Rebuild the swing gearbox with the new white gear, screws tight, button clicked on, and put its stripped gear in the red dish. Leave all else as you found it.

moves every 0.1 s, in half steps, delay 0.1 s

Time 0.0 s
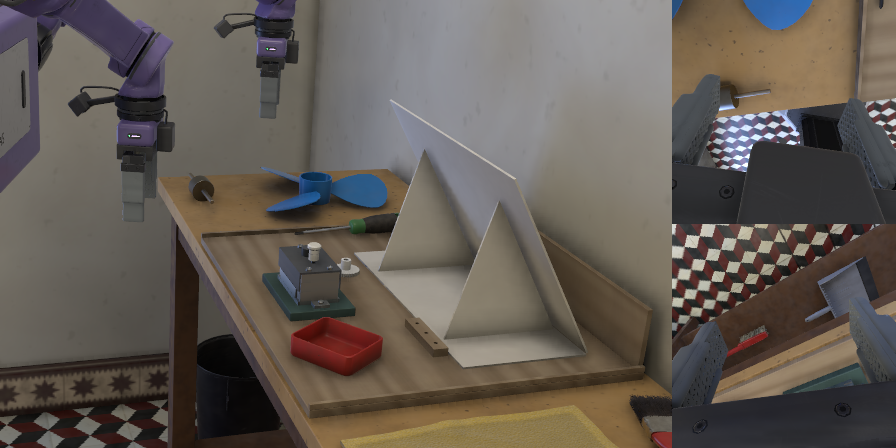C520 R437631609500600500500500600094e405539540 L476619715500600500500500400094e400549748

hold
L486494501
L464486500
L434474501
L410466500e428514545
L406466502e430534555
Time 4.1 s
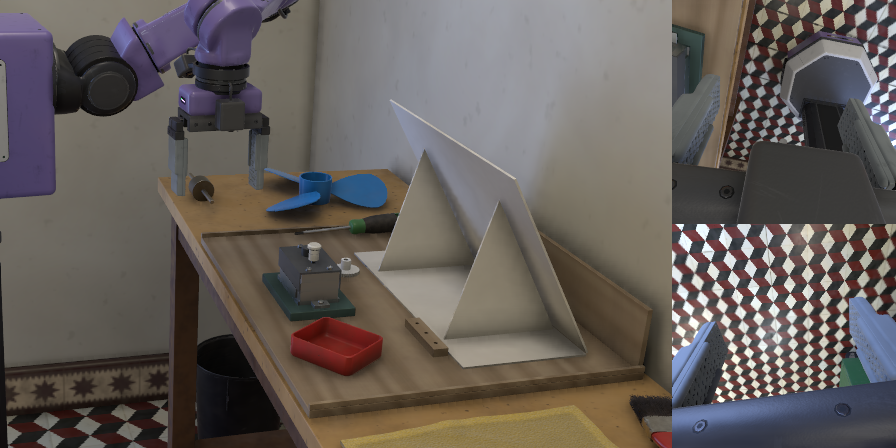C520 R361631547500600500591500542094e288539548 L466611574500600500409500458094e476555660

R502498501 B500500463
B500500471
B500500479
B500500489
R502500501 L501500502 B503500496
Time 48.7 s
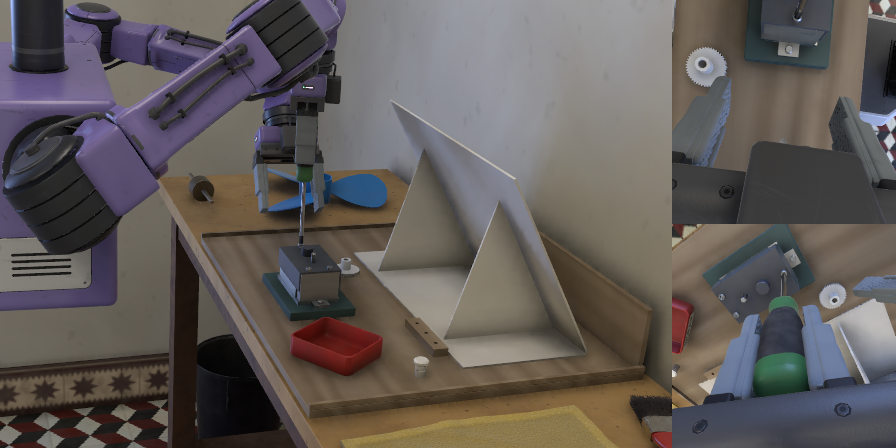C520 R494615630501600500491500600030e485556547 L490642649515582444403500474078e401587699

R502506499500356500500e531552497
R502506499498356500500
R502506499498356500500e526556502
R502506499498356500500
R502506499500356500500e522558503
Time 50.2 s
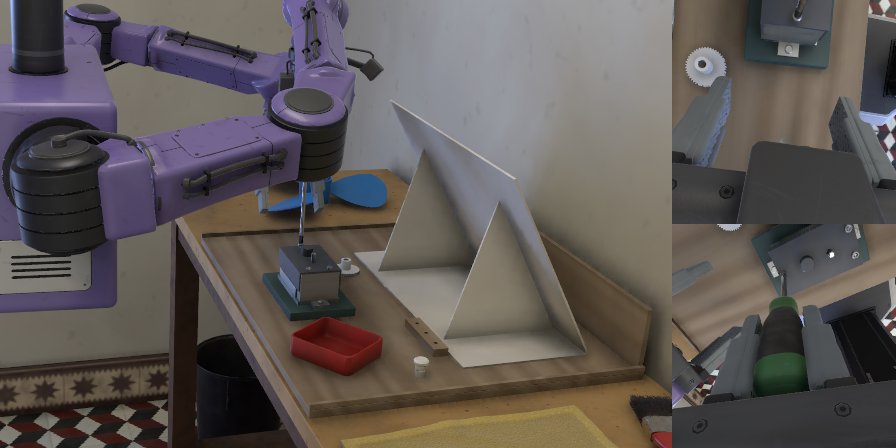C520 R495615630500600501519500402030e495584549 L490642649515582444403500474078e401587699

R501506502500354500500e500500500
R501506502500354500500e500500500
R500506500500356500500e501502502
R500506500500356500500e500504498
R500506500500356500500
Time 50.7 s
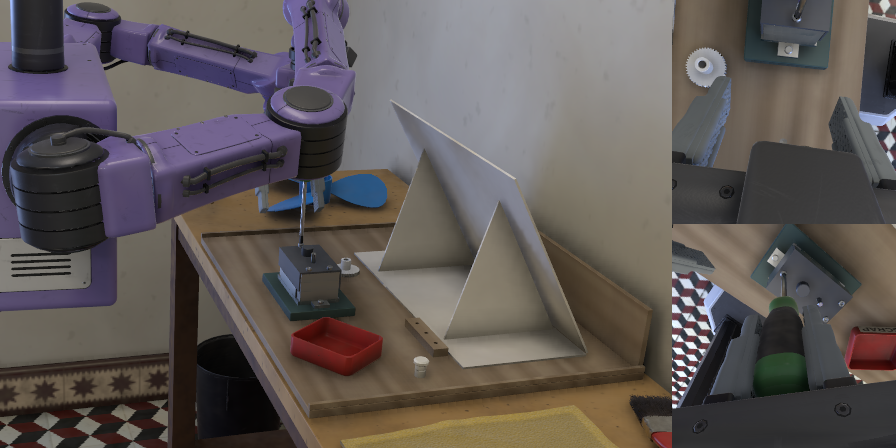C520 R495615630500600500596500471030e495583549 L490642649515582444403500474078e401587699

R500506500500354500500
R500506500500356500500
R500502500500364500500
R500490500500412500500
R500478500500472500500
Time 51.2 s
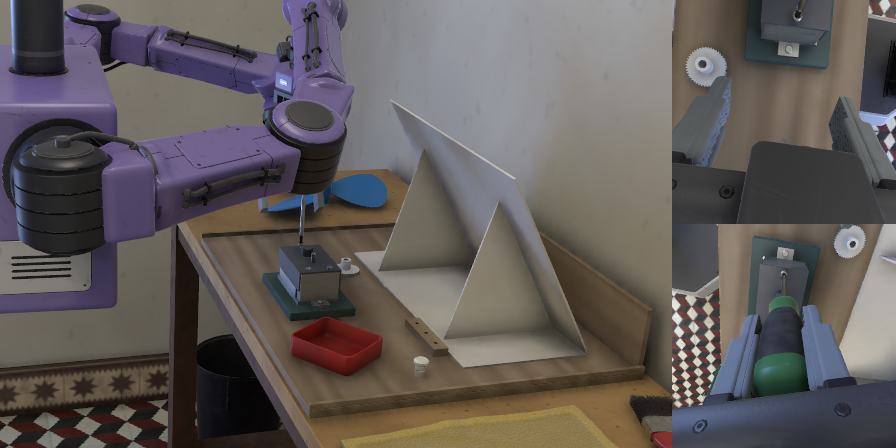C520 R495615630500600500572500569030e494588551 L490642649515582444403500474078e401587699

R500476498500546500500e500468498
R500484498500596500500e502462490
R500494498500626500500e503458486
R500500500500634500500
R502498500500634500500
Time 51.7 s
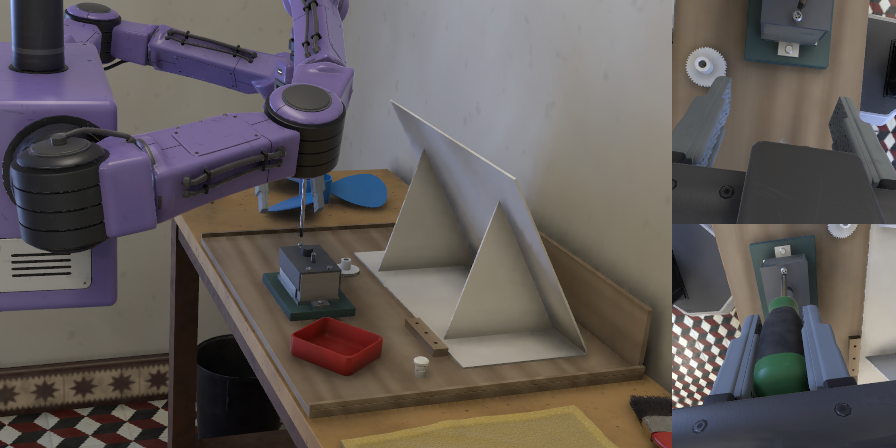C520 R495612630500600500596500529030e494583550 L490642649515582444403500474078e401587699

R500498500502634500500e498454489
R500498498502634500500
R500498498502634500500
R502498499500634500500e490454491
R502498499500636500500
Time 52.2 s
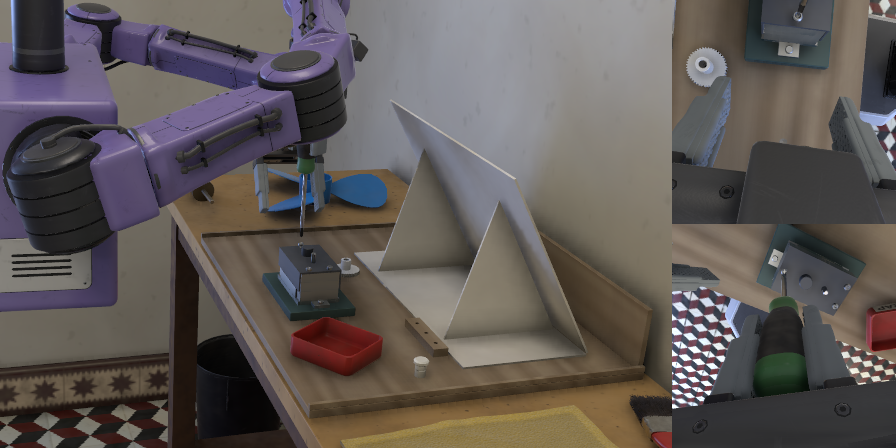C520 R495612630500600501575501433030e493572547 L490642649515582444403500474078e401587699

R498500500500636500500
R500502498500636500500e481456495
R499502498500634500500
R500502498500634500500e482468498
R500502498500634500500
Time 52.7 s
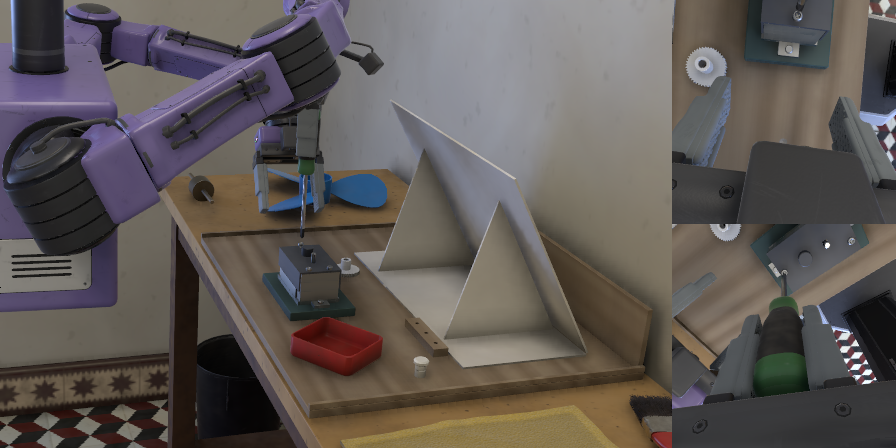C520 R495612630500600501482501402030e490562546 L490642649515582444403500474078e401587699

R500504498500626500500e481472502
R499502498500588500500
R498500500500546500500
hold
hold
